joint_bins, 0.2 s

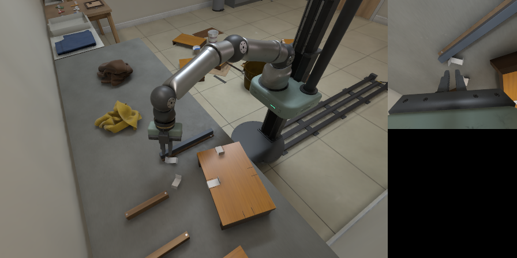R joints -2 62 29 39 -21 72 -38, 772 166 896, 16 13 -98, -84 54 -7, 13. Torso joints 422. Base. Camera 867 578 1496, -30 -57 -76, -86 50 -4

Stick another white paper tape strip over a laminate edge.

129 133 127 128 128 122 128 30 128 128 128 128
